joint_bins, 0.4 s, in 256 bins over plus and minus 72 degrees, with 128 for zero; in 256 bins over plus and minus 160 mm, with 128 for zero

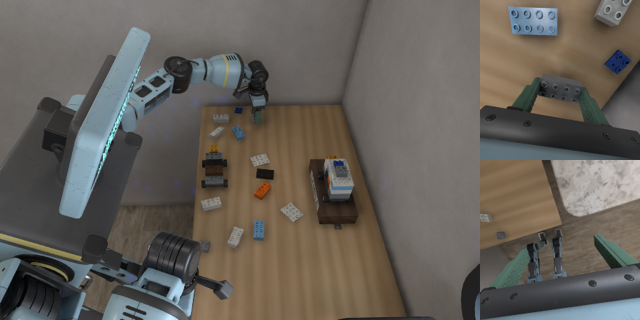R joints 150 52 -91 125 -62 97 -106, 378 -211 294, 0 0 -100, 0 -100 0, 110. L joints 118 68 -105 49 -78 76 -7, 498 677 44, 1 -1 -100, -24 97 -2, 63. Torso joints 364. Base. Camera 502 -498 1066, -4 67 -74, 100 6 0

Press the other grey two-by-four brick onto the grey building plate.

128 128 128 128 128 128 128 255 139 147 132 178 113 137 122 123 128 128 128 128
